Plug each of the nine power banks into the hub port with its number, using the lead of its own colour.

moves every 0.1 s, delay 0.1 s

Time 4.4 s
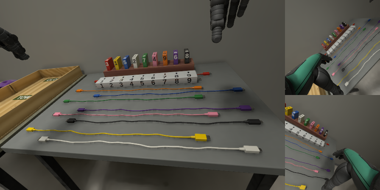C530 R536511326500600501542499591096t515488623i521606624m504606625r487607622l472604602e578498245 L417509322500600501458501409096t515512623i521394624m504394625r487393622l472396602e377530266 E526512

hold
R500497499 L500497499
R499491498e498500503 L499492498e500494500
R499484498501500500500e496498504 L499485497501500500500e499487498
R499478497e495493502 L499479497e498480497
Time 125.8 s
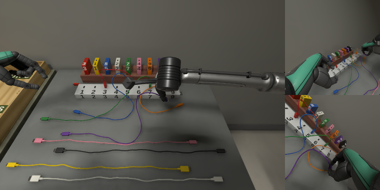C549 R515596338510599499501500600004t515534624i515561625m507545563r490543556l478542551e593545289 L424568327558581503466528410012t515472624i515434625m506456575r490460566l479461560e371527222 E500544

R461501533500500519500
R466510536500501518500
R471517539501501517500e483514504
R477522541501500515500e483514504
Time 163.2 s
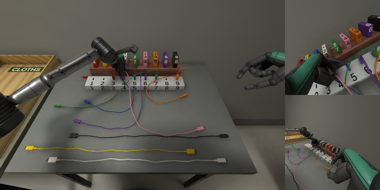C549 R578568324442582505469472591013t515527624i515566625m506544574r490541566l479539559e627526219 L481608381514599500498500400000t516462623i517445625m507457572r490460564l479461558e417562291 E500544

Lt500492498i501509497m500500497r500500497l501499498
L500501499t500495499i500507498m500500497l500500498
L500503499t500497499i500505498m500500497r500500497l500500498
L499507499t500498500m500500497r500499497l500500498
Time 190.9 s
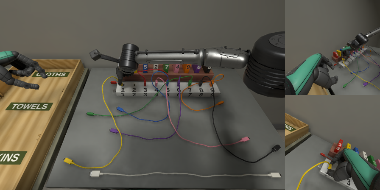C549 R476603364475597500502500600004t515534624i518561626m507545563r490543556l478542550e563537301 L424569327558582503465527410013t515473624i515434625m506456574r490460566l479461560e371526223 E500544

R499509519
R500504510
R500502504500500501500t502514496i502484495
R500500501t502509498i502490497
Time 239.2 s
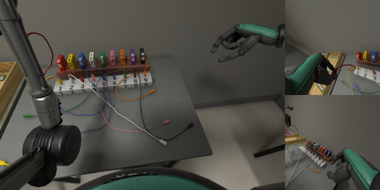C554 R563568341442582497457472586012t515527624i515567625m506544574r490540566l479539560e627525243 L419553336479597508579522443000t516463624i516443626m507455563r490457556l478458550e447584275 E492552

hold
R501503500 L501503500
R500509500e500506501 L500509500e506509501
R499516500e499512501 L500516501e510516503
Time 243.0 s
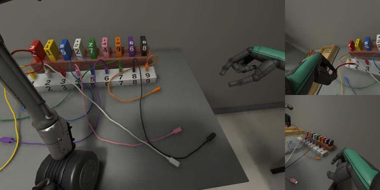C551 R565565321442582497457473586012t515527624i515567625m506544574r490540566l479539560e626518224 L421550317479597509579522442000t516463624i516444626m507455563r490457556l478458550e463584264 E492540

L493501517503494498500e483498508
L487502531505490496500e472495513
L483502542508486494500e466490517
L480502548510484493500t501486495i502514495e464485519
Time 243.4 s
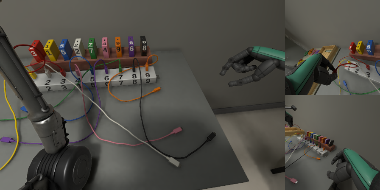C551 R565565321442582497457472586012t515527624i515567625m506544574r490540566l479539560e626518224 L419550324481598511583521449000t516463624i516444626m507455563r490457556l478458550e456583267 E492540

L479502549510484492500t501483494i502516494e465482519
L479502549510484492500t502481493i503519493e467478518
L479502549510484493500t503479492i504521491e472475518
L479502550510484493500t503477490i505524489e484472519
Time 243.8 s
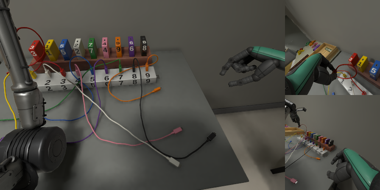C551 R565565321442582497457472586012t515527624i515567625m506544574r490540566l479539560e626518223 L411551345489598519595516472000t516463624i516443626m507455563r490457556l478458550e442576275 E492540

L480503550510484493500t503475489i505526487e496469520
L481503550510484493500i505526488e499464520
L482505548510485493500e493461517
L485515540509487494500e492470511
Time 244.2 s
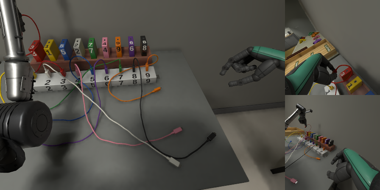C551 R565565321442582497457473586012t515527624i515567625m506544574r490540566l479539560e626518223 L403553368494595530600507499000t516462624i516444626m507455563r490457556l478458550e437558285 E492540

R500500500 L488524529507490496500e495483506
L494527517505494498500
L498521507
L500513502t503478491i504523489
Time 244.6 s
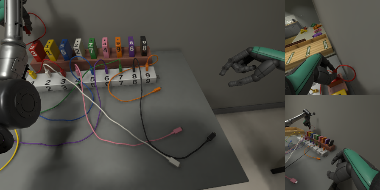C551 R565565321442582497457473586012t515527624i515567625m506544574r490540566l479539560e626518224 L399560379495593537599501511000t516462624i516444626m507455563r490457556l478458550e436553287 E492540

L500505500t502486495i502516494
Lt502489496i502513495
hold
hold
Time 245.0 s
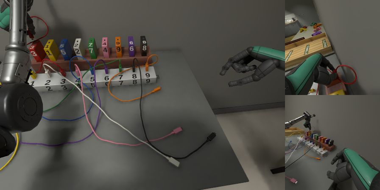C551 R565565321442582497457473586012t515527624i515567625m506544574r490540566l479539560e626518224 L399564380495593538599500512000t516463624i516443626m507455563r490457556l478458550e436555286 E492540

L501502499499500499500t502489497i502512496
L501503498t501490497i501511496
L501504498498500499500
L501505499498500499500t501490497i501510497
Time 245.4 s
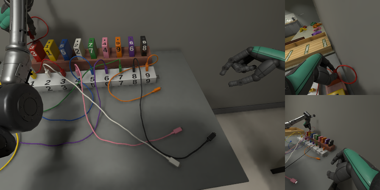C551 R565565321442582497457473586012t515527624i515567625m506544574r490540566l479539560e626518224 L399565379496593537599500512000t516463624i516443626m507455563r490457556l478458550e436556286 E492540

L501505499
L501505499t501491497
L501503498499501500500l500500501
L500502497498503499500
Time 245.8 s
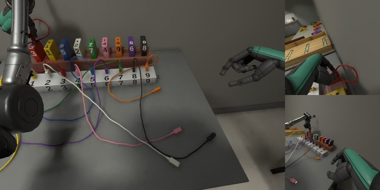C551 R565565321442582497457473586012t515527624i515567625m506544574r490540566l479539560e626519224 L400567379497594535599499512000t516463624i516443626m507455563r490457556l478458550e436556286 E492540

L500502496497503499500t501490497i502512496
L500502495497503499500t500488496i502514495
L501501495496503500500t500487496i503515495
L500501495496503500500t500485495i503517494
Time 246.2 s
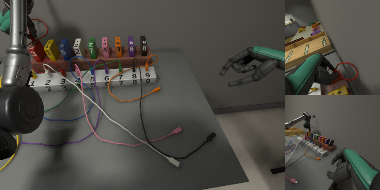C551 R565565321442582497457473586012t515527624i515567625m506544574r490540566l479539560e626519224 L400567378498595533600499508000t517463624i516443626m507455563r490457556l478458551e436557286 E492540

L500500496497503500500t500484494i503518493
L500500496497503500500t500485495i502517493
Lt500491497i502511496
Lt500492498i502509497
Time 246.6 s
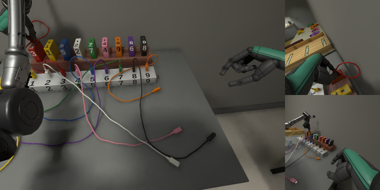C551 R565565321442582497457473586012t515527624i515567625m506544574r490540566l479539560e626518224 L400567376500596528600499504000t516463624i516443626m507455563r490457556l478458551e436558285 E492540

L499500502
L499500504m500500501r500500501
L499501502
L500502500
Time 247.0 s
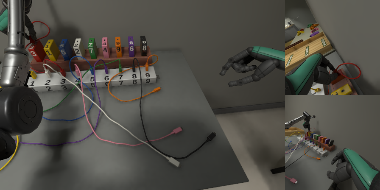C551 R565565321442582497457473586012t515527624i515567625m506544574r490540566l479539560e626518224 L400567376500596527600499503000t516463625i517443626m507455563r490457556l478458551e435557286 E492540

L500503499
L500503499t500490497i501512496
Lt500488496i502513495r500500499
Lt500486495i502515494m500500499
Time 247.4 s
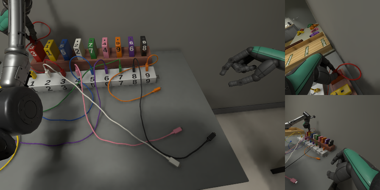C551 R565565321442582497457472586012t515527624i515567625m506544574r490540566l479539560e626519224 L400567376499596528600500503000t516463625i516443626m507455564r490457557l478458551e435557286 E492540

Lt500485495i502516494
Lt500483494i502518493
Li503519493
Lt501483493
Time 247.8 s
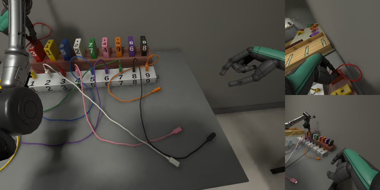C551 R565565321442582497457473586012t515527624i515567625m506544574r490540566l479539560e626519224 L400568376500596527600500503000t516463624i516443626m507455563r490457556l478458551e435557286 E492540

hold
hold
hold
hold
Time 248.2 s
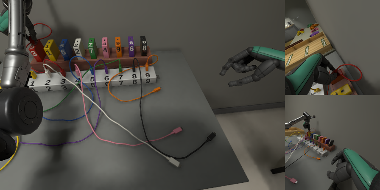C551 R565565321442582497457473586012t515527624i515567625m506544574r490540566l479539560e626518224 L400568376500596527600500503000t515462624i516443626m507455563r490457556l478458551e435557286 E492540

hold
hold
hold
L500499500t502480492i504522490
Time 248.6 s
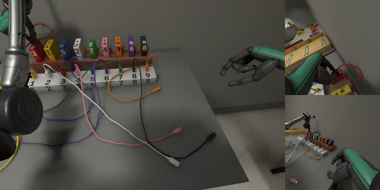C551 R565565321442582497457473586012t515527624i515567625m506544574r490540566l479539560e626519224 L400568376500596527600500503000t515462624i516443626m507455563r490457556l478458551e435557286 E492540

L501497501501499500500t502476490i505526488
L500494503503496499500t502479492i504523490
L499493505506493498500t502486495i502516493l500500499
L498493507507491498500t502489496i501513495
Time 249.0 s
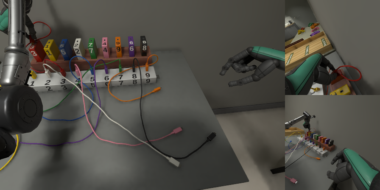C551 R565565321442582497457473586012t515527624i515567625m506544574r490540566l479539560e626518224 L400566377500595530600498507000t515462624i517444626m507455563r490457556l478458551e436556286 E492540

L499495507507491498500
L500497504505494499500
hold
hold
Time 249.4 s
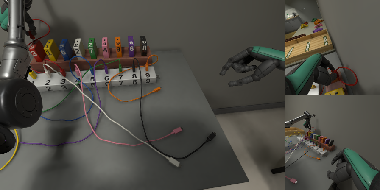C551 R565565321442582497457473586012t515527624i515567625m506544574r490540566l479539560e626518224 L400564379498593537598495517000t515463624i516444626m507455563r490457556l478458550e436553287 E492540

L499501500501500502500
L500503500501500504500t503489497i502511496
L500504500501500505500t503490497
L501504500502499505500i502510497
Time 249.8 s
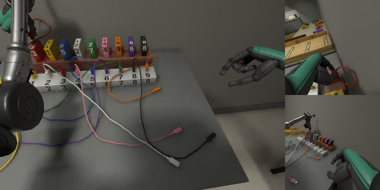C551 R565565321442582497457473586012t515527624i515567625m506544574r490540566l479539560e626518224 L400565379495592538599498517000t515463624i516444626m507455563r490457556l478458550e437555287 E492540

L500505499t502490497
L500505499500500501500
L499503498498501500500t501491498l501500501
L500502497497502499500
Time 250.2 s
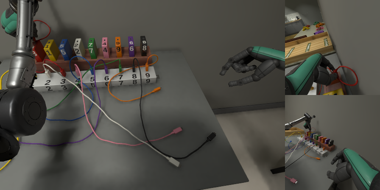C551 R565565321442582497457472586012t515527624i515567625m506544574r490540566l479539560e626519224 L400567379492592539599502517000t516463624i517443626m507455563r490457556l478458551e437558286 E492540

L500501496497502498500t501490497i501512496
L500501496496502497500t501487496i501513495
L500500496496502498500t501489496i501511496
L500499496496502498500t501490497i502510497
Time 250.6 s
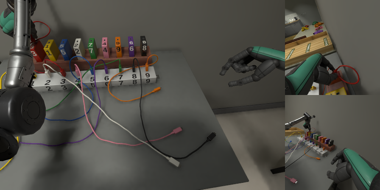C551 R565565321442582497457473586012t515527624i515567625m506544574r490540566l479539560e626518224 L400567378495594535599500514000t516463625i516444626m507455563r490457556l478458551e437557286 E492540

L500500496496502498500t501489496i502512496
L500500496496502498500t501487496i502514495
L500500496496502498500t500485495i502515494
L500501496496502498500t500484494i503517493
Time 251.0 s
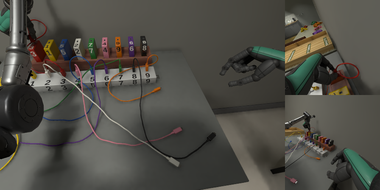C551 R565565321442582497457473586012t515527624i515567625m506544574r490540566l479539560e626519224 L400567376498595531599499512000t517463624i516443626m507455563r490457556l478458551e436556286 E492540

L500501497497502499500t500482493i503518492
L501500499i503518493
L500500502t500483494
L500500504
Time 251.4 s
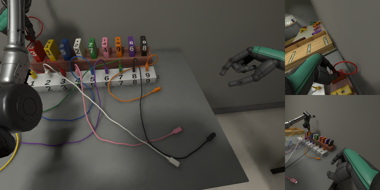C551 R565565321442582497457473586012t515527624i515567625m506544574r490540566l479539560e626519224 L400567375499596528600498509000t516463624i516443626m507455563r490457556l478458551e436555286 E492540

L500502502
L500503500t500488496i502513495
L500503499t500490497i502512496
L500503499t500488496i502513495
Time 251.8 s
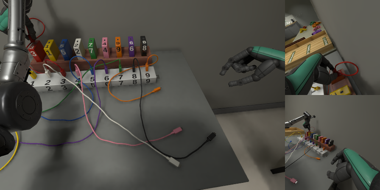C551 R565565321442582497457472586012t515527624i515567625m506544574r490540566l479539560e626519224 L400567376499596528600498509000t516463624i516444626m507455563r490457556l478458551e436555287 E492540

L500503499t500485495i502515495
Lt500484494i503517494
Lt500482493i503518493
hold
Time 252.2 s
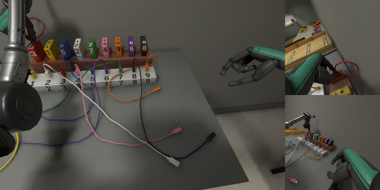C551 R565565321442582497457473586012t515527624i515567625m506544574r490540566l479539560e626519224 L400567376499596528600498509000t516463624i516444626m507455563r490457556l478458551e436555287 E492540

Lt500483494
hold
hold
hold
hold
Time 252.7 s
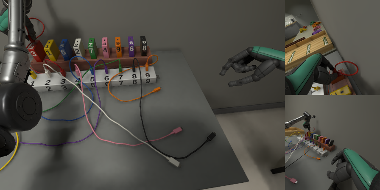C551 R565565321442582497457472586012t515527624i515567625m506544574r490540566l479539560e626519224 L400567376499596528600498509000t516463624i516444626m507455563r490457556l478458551e436555287 E492540

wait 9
L500500500t501476490i505524489
L499497500500500500500t501475489i505526488
L499495501500498500500
L500494502501497501500t501481493i504519492
